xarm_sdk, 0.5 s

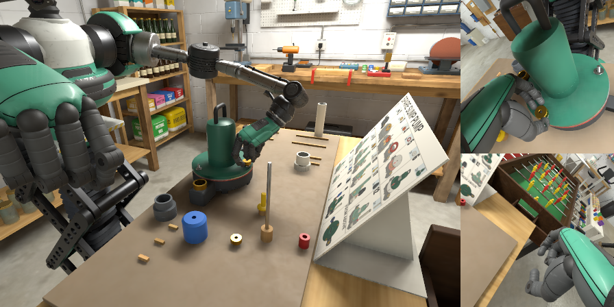R 536 -360 1124, 0 1 -100, 100 7 0, 14, tips 18 26 107, 17 68 108, 7 43 74, -10 41 66, -22 39 60. L 513 137 912, -17 5 -98, 68 73 -8, 23, tips 18 -26 123, 24 -64 125, 5 -63 124, -9 -40 59, -22 -40 53. Base. Camera 753 -484 1254, -38 82 -43, 91 41 -3
right.set_servo_cartesian([535.5, -359.7, 1124.0, -179.9, -0.4, 94.1])
right.set_gripper_position(124)
right.move_thumb(17.6, 26.4, 106.6)
right.move_index(17.5, 67.7, 107.9)
right.move_middle(6.5, 43.3, 74.5)
right.move_ring(-10.0, 40.6, 66.0)
right.move_little(-21.7, 38.7, 59.7)
left.set_servo_cartesian([513.3, 137.3, 912.0, -175.3, -9.0, 136.6])
left.set_gripper_position(201)
left.move_thumb(17.8, -25.7, 123.3)
left.move_index(23.8, -63.5, 124.9)
left.move_middle(4.8, -63.3, 124.1)
left.move_ring(-9.4, -39.9, 58.6)
left.move_little(-21.5, -39.6, 53.4)
base.move(0.0, 0.0, 0.0)

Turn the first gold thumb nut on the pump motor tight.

right.set_servo_cartesian([535.5, -359.7, 1124.1, -179.9, -0.4, 94.1])
right.set_gripper_position(127)
right.move_thumb(17.6, 26.5, 106.6)
right.move_index(17.6, 67.5, 107.9)
right.move_middle(6.5, 43.3, 73.7)
right.move_ring(-10.0, 40.4, 65.5)
right.move_little(-21.5, 38.6, 59.7)
left.set_servo_cartesian([513.8, 137.9, 912.2, -175.6, -8.5, 174.0])
left.set_gripper_position(207)
left.move_thumb(17.4, -25.9, 123.5)
left.move_index(23.7, -64.1, 125.1)
left.move_middle(4.8, -64.5, 124.2)
left.move_little(-21.3, -39.6, 53.6)
base.move(-0.1, 0.2, 0.0)
